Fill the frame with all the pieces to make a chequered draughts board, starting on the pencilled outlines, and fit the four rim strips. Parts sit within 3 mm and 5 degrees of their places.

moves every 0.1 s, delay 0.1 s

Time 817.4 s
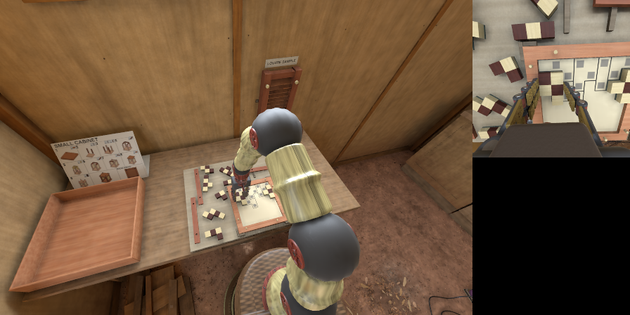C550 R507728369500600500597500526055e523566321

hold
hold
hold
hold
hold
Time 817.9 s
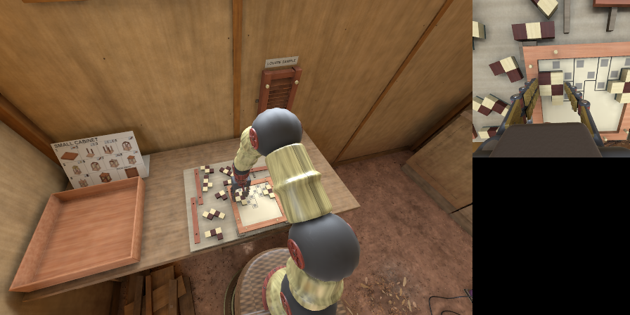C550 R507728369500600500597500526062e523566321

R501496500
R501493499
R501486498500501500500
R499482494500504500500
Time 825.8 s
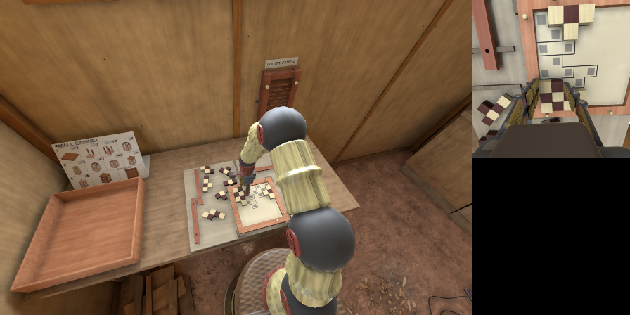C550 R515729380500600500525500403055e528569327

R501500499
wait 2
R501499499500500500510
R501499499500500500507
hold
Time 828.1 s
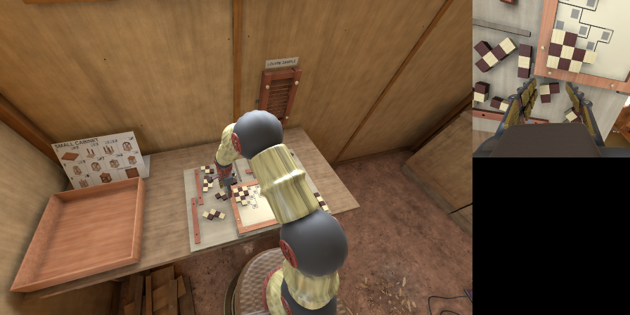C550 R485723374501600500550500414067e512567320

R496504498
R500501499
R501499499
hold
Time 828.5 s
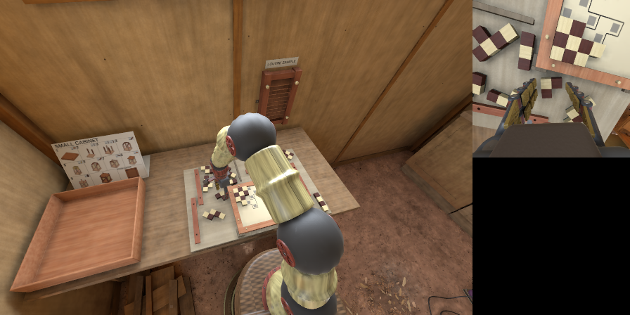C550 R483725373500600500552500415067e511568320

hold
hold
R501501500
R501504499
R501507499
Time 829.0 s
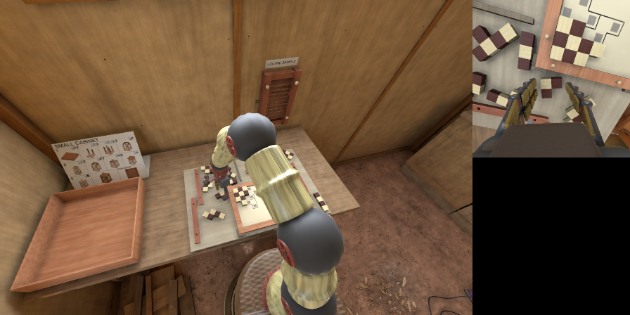C550 R483726373500600500552500415067e511569321

R501508499
R501508499
R501507499
R501504499
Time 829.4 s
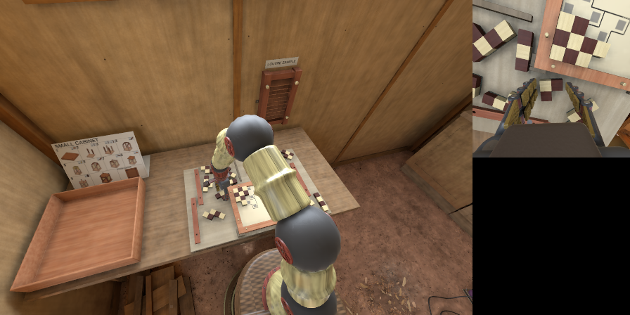C550 R483730373500600500552500415067e510572323

R501502499500500500479
hold
hold
R501499499
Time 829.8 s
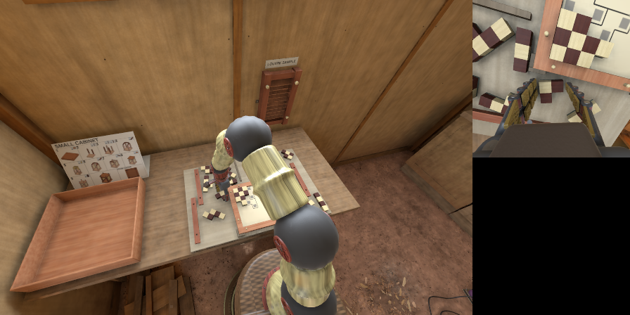C550 R483731373500600500552500415067e509573323

hold
hold
hold
hold
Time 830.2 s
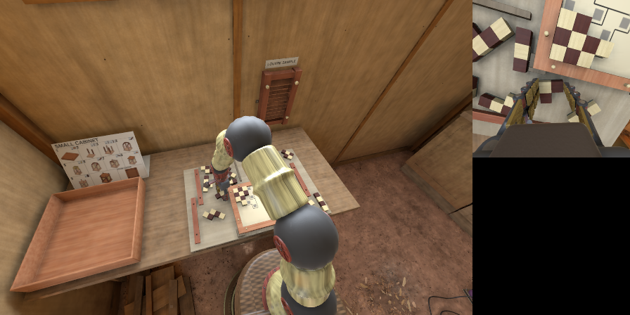C550 R483731373500600500552500415055e509573323

hold
hold
hold
R502496499
R502492499
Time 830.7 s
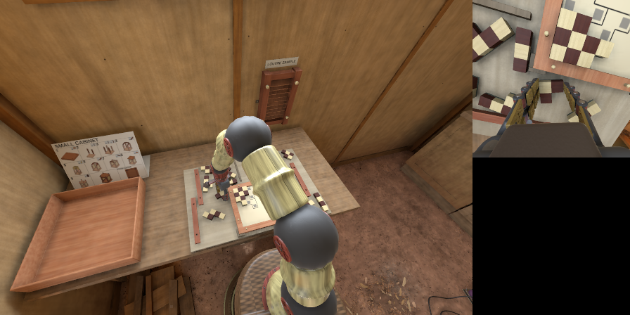C550 R483731373500600500552500415054e509572323

R501484500
R502478500
R507474501500497500500
R514475503500492500500
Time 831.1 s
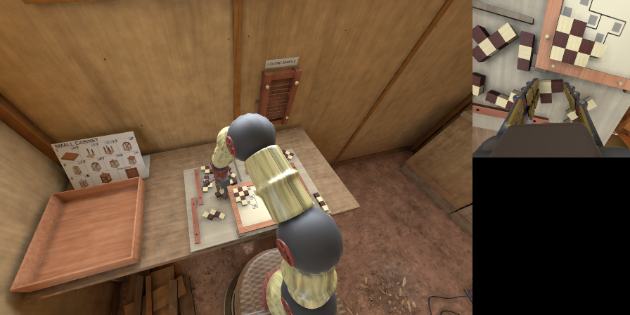C550 R484724373500600500554500416054e512567320

R525481507500485500500
R537489509499479500500
R546496512500474500500
R552498515500470500500
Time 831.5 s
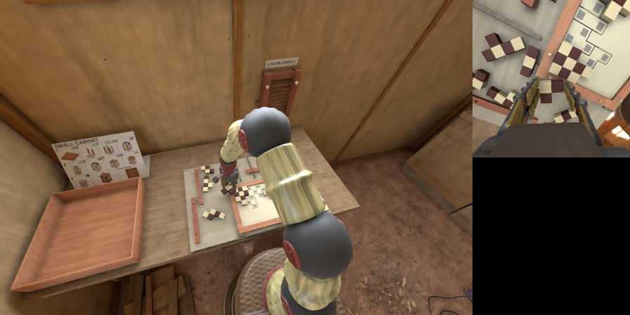C550 R497719378499600500575500434054e520564320

R554499515500468499500
R555498515500468499500
R554498514501468499500
R554498514501468499500
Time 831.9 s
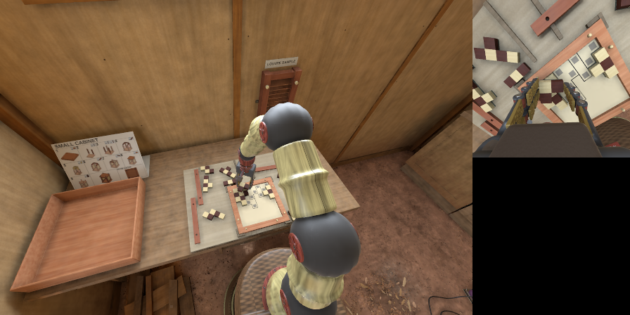C550 R519719384499600500596501473054e532564323

R553499514501468499500
R550501514500470499500
R541504512500475499500
R531506508500481499500
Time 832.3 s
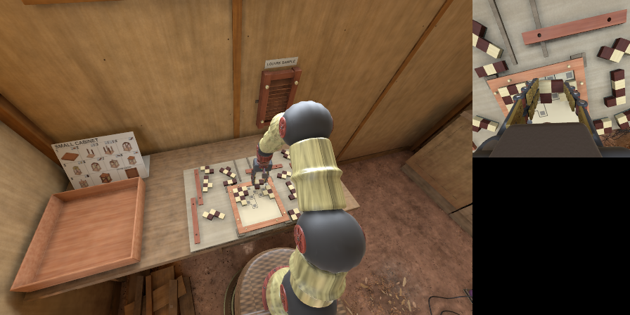C550 R539720389500600500599501515054e542566327

R518507504501489499500
R509507502501495500500
R502504500
R500501499
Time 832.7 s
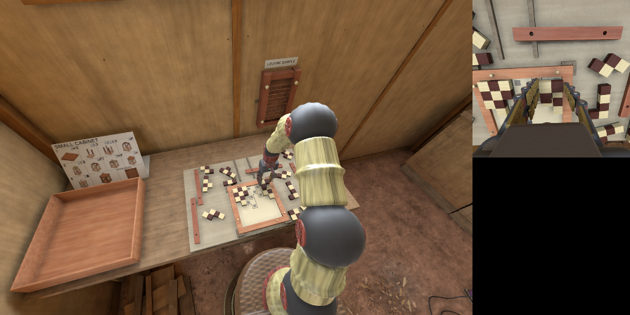C550 R544723391500600500597500525054e545568329

R500500499
hold
hold
hold
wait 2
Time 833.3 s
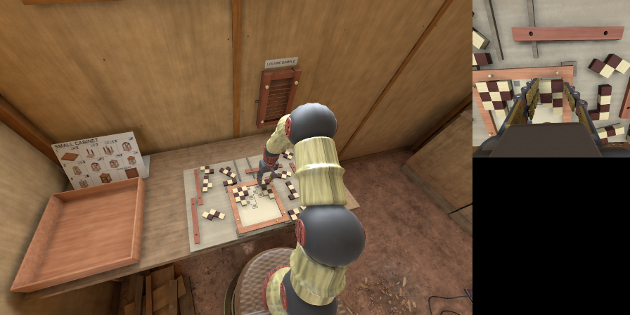C550 R544723391500600500597500525054e545568329

R500498498
hold
hold
R500498499
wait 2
R500500499500499500500
R500501499
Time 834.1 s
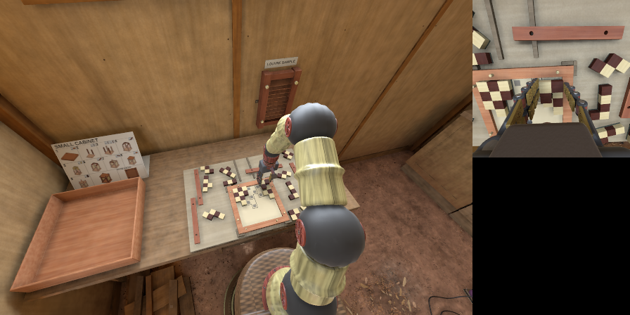C550 R544723391500600500597500525054e545568329

R500503499
R501503499
R501504498
R501504498
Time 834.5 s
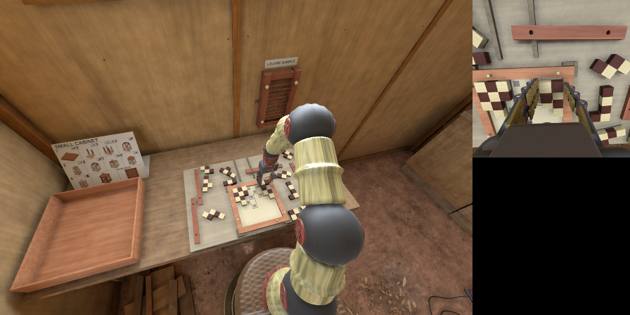C550 R544725390500600500597500526054e545570330

R501504498
R501504498
R501503499
R501503500
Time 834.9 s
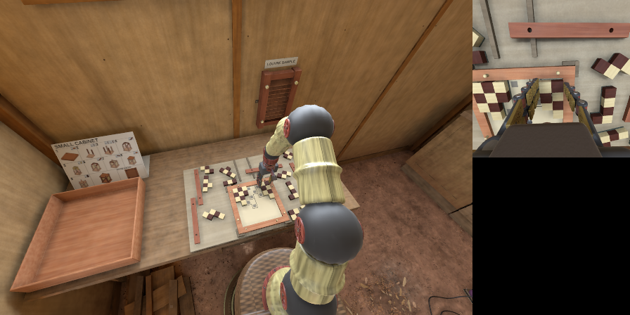C550 R544728390500600500597500526054e545571331

R501502500
R501502500
hold
hold
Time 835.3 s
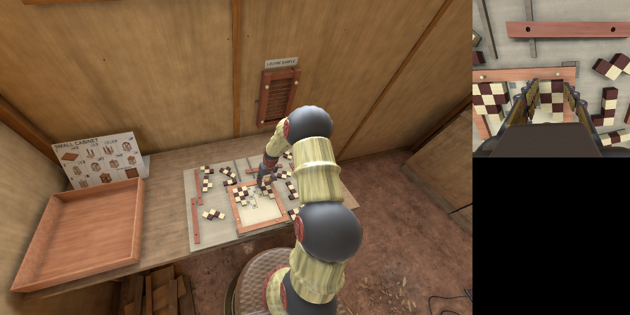C550 R544729390500600500597500526054e545572332

hold
R500498499501500500510
R500499499501500500507
hold
hold
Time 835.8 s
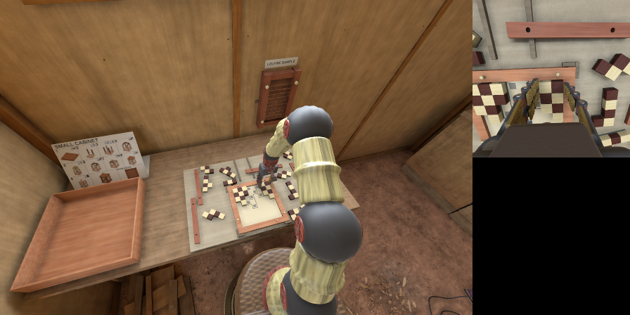C550 R544729390500600501597500526056e545572332

R501498499
hold
R500496499
R500494499
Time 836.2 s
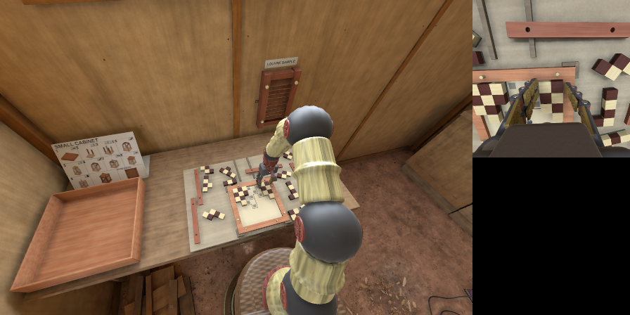C550 R544729390500600501597500526062e545572331

R501489499500501500500
R503483500
R509482504500504500500
R518487508500509500500
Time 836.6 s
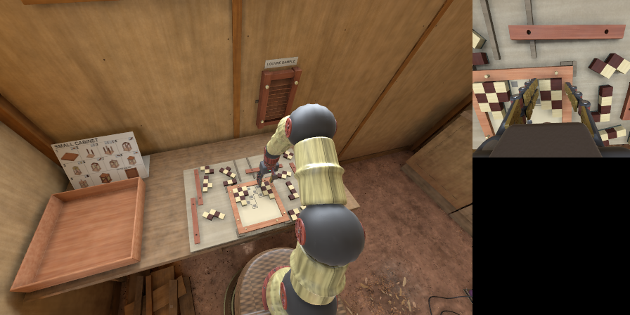C550 R546724391500600501597500523062e546568329

R527493513499514500505
R535496519499518500500
R541498522500521500500
R542500522500522500500
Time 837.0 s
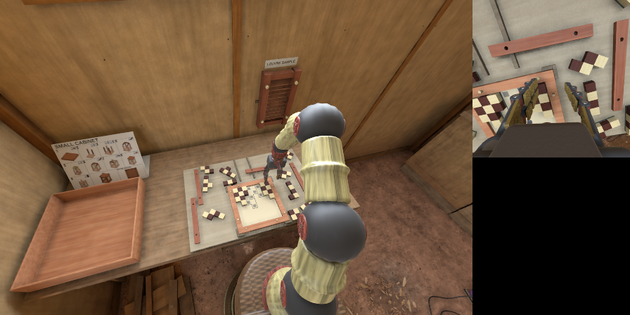C550 R559722398500600500600500499062e553571332

R538501519500520499500
R531502516500516499500
R521504511501511499500
R512505505501506499500
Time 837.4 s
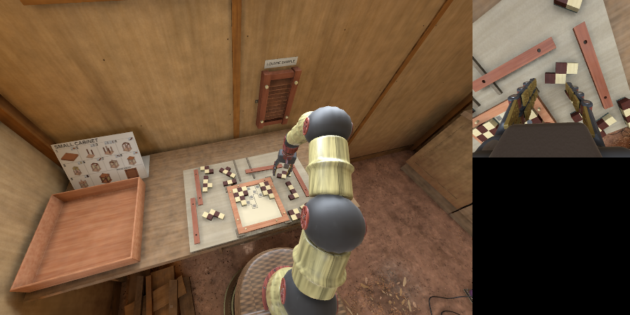C550 R572724405500600500597500475067e560576336

R504503502501503499500
R500501500
R499499499500500500500
hold
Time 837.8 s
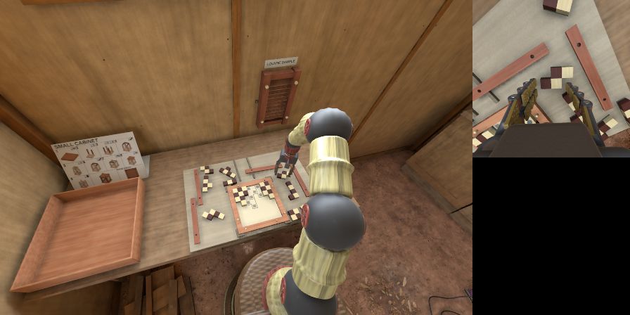C550 R574725406500600500596500473067e561577337

hold
hold
R499501499
R499504499
R499507498
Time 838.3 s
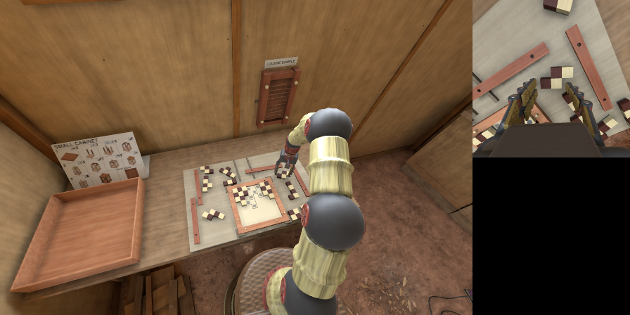C550 R574726406500600500596500473067e561578337

R500508499
R500508499
R500506499
R499504499
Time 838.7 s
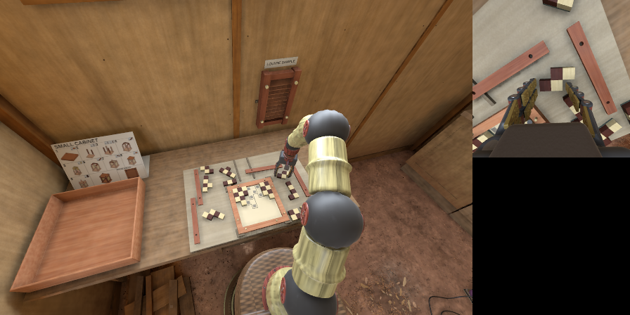C550 R574730406500600500596500473067e561581339

R499502498500500500479
R499501498
hold
hold
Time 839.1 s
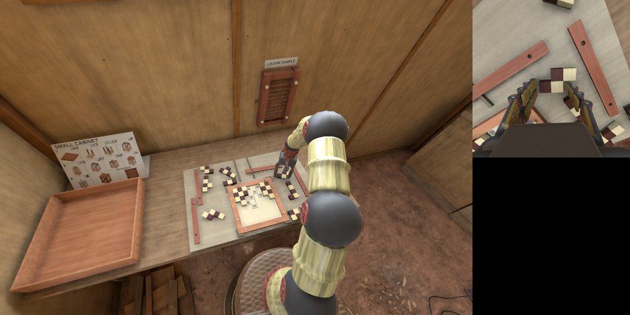C550 R574731406500600500596500473067e561581339

hold
hold
hold
hold
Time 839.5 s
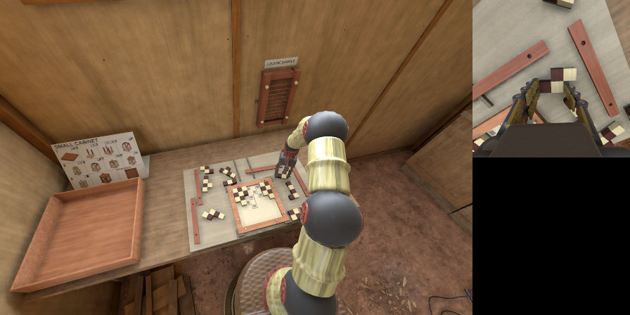C550 R574731406500600500596500473055e561581339

hold
hold
hold
R499496499
R499492499
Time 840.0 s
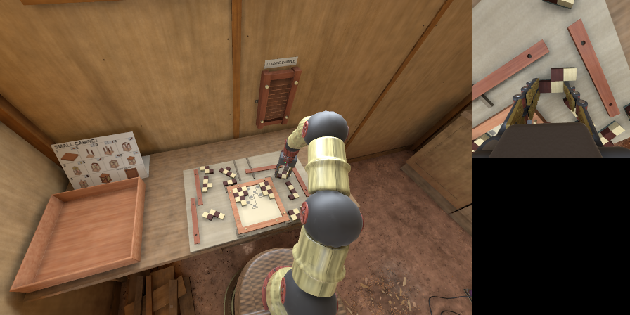C550 R574731406500600500596500473055e561581339

R499484499
R499477498501499500500
R496473496501495500500
R492475491500490500500
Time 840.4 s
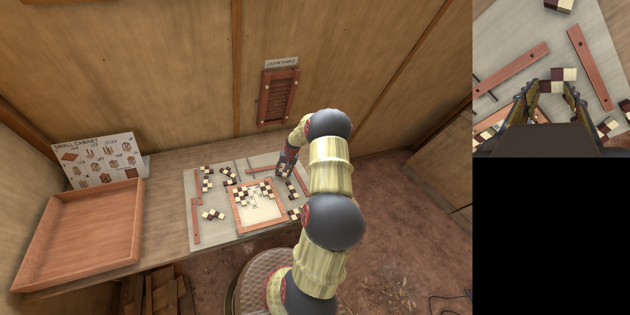C550 R573724405500600501597500476055e560576335

R484482484499480500500
R476489477499471500500
R470495470500463500500
R467497467500458500500
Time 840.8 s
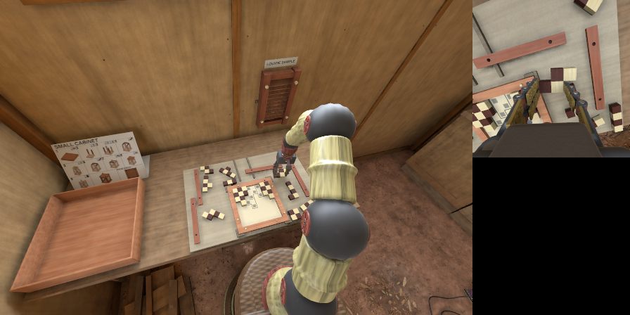C550 R564719397500600500599500514055e555569329

R465498465500456500500
R465499464500455500500
R466499465500455500500
R466499465499455500500
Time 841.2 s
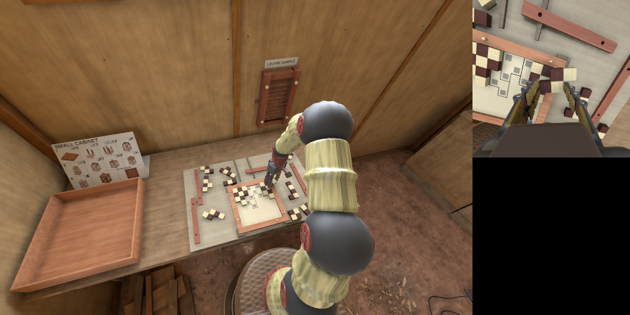C550 R550719383501600501571499571055e548563323

R465498466499455500500
R466499465499456501500
R467499466500457501500
R469500468500459501500
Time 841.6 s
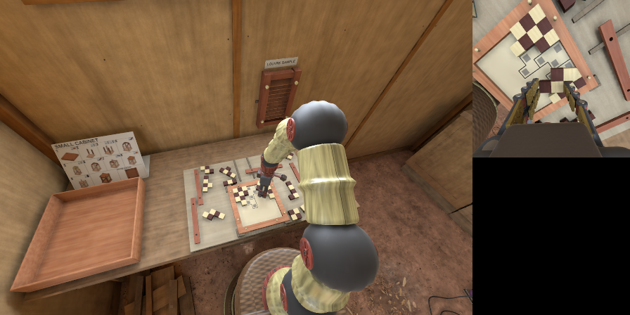C550 R536719370501600501515499599055e540559316

R475503474499466501500
R482506481499475501500
R490508488499485501500
R495507494500492500500
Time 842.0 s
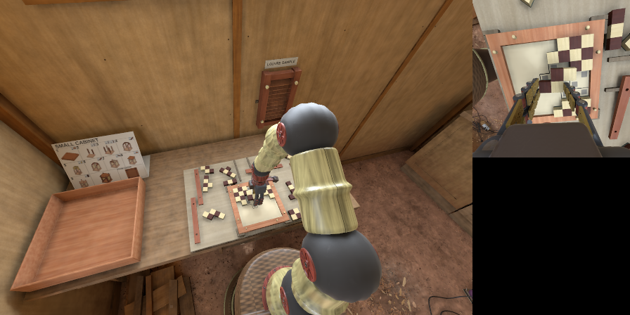C550 R528722362500600500477500597055e536559315

R499504498
R500502499
hold
hold
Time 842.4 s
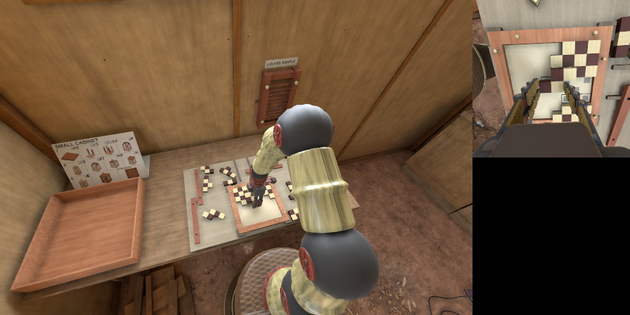C550 R527723361501600500474500597055e535560315

hold
hold
hold
R502498499
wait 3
R501499500
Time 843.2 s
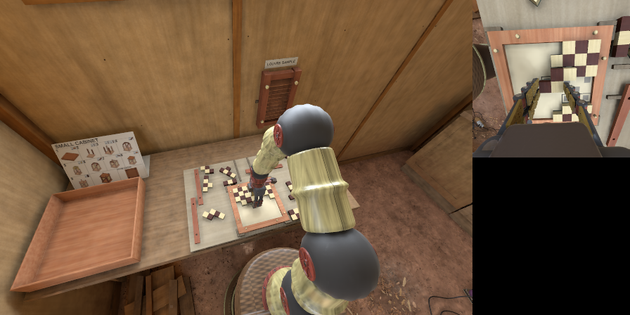C550 R527723361501600500474500597055e535560315

R502501500
R502503499
R501504499
R501503499
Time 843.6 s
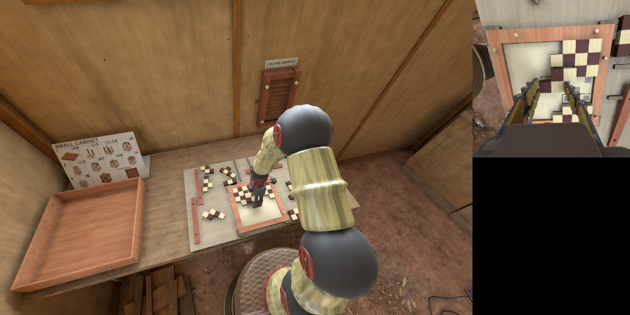C550 R527725361501600500474500597055e535561316

R500503499
R500504499
R500504500
R501504500
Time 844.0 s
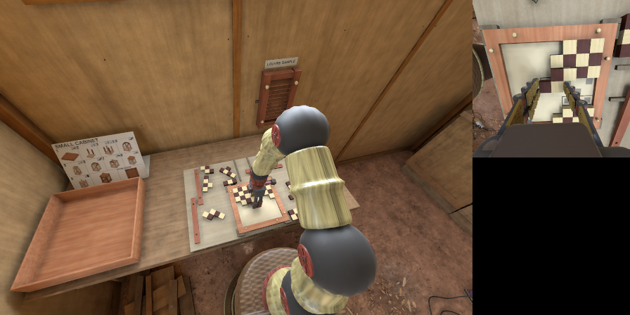C550 R527727361501600500474500597055e534562318

R501504499
R500504499
R500502499
R501501499
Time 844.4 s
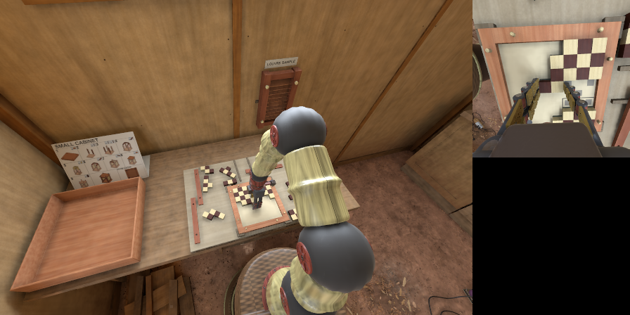C550 R527729361501600500474500597055e534564319

R501499499
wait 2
R501499500500500500510
R501499500500500500507
hold
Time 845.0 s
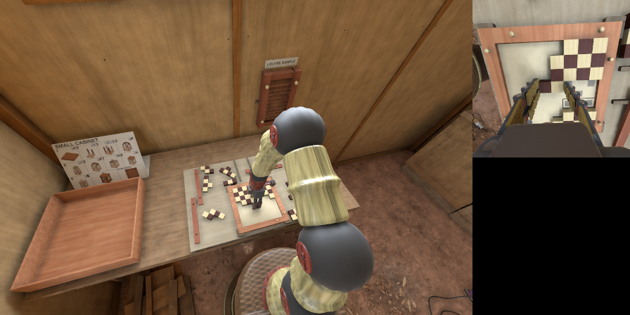C550 R527729361501600500474500597055e534564319

hold
hold
R501498499
hold
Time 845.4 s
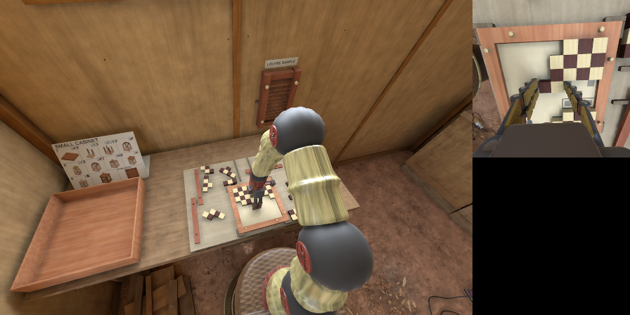C550 R527730361501600500474500597062e534564319

R501495499
R501492499
R502486501501499501500
R505482504
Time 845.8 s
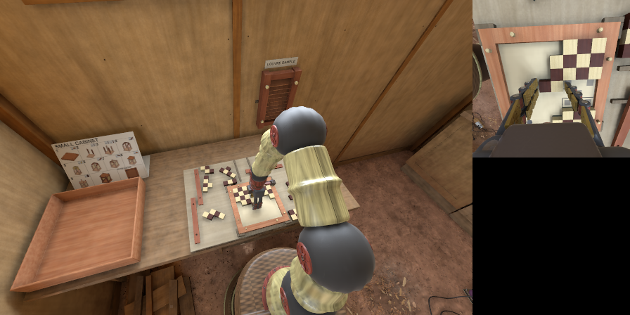C550 R527728361501600500474500597062e535562317

R511483512500497500500
R518489522499494500505
R527495534499491500500
R533498543500489500500
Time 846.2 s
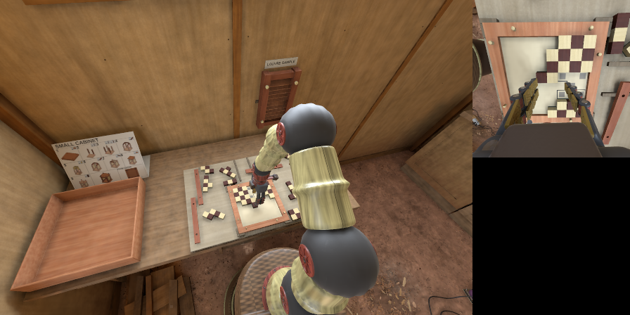C550 R532722368500600500468500595062e539561320

R537499548501488500500
R539498550501487500500
R540498551501487499500
R539498551501487499500
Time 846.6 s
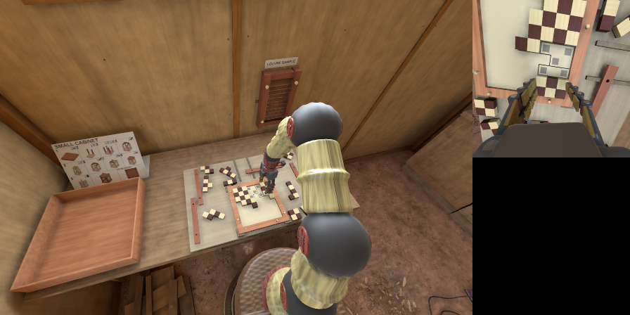C550 R547722388499600500452500588067e548568328

R539498551501487499500
R539498551501487500500
R539498551501487500500
R538499551501487499500
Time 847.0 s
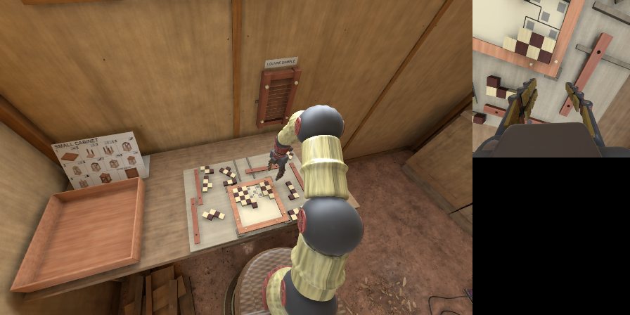C550 R563722409499600500436500577067e556578338

R538498551501487499500
R537498551501487499500
R537499549501487500500
R534500546501488500500
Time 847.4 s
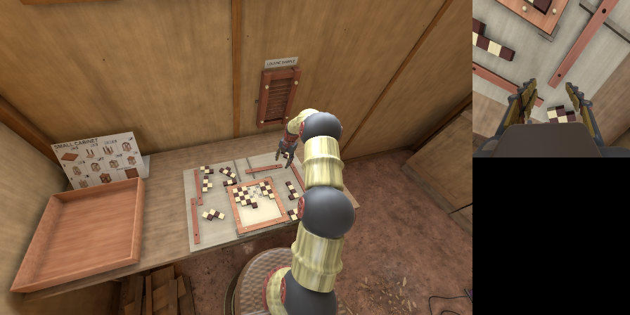C550 R579722430500600499423501564067e564592348

R528502538502490499500
R520503528502493499500
R511504516501496499500
R505503507501498500500
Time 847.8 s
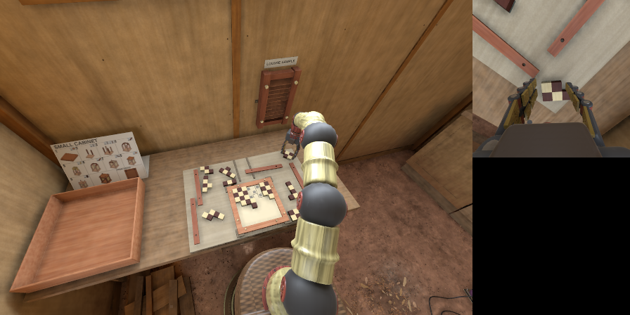C551 R590724444500600499415500553067e569606353

R501502502
R499501499
hold
hold
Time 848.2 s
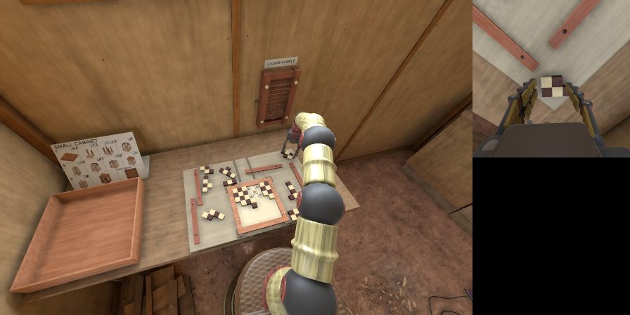C551 R591726446500600500415500552067e569607354

hold
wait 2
R499497498
R498497498
hold
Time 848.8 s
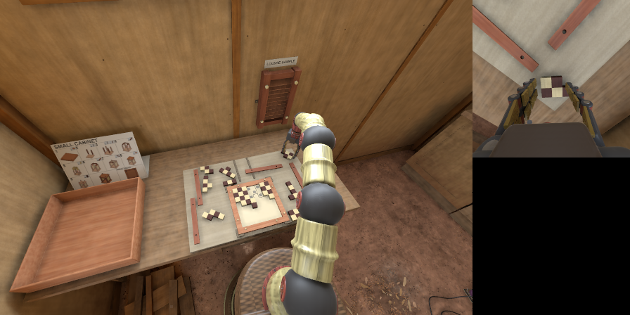C551 R591725446500600500415500552067e569607354

R498498498
hold
hold
R499500498
R499503498
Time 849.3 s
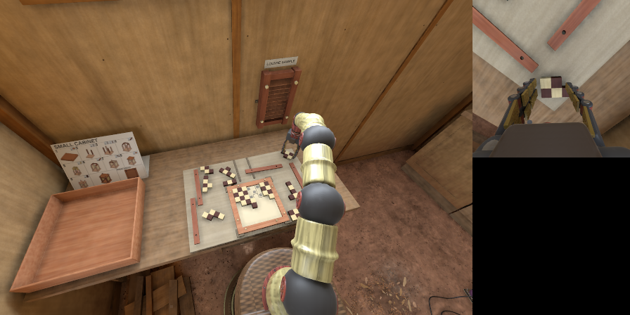C551 R591726446500600500415500552067e569607354

R499506498
R499507499
R499508499
R499507498
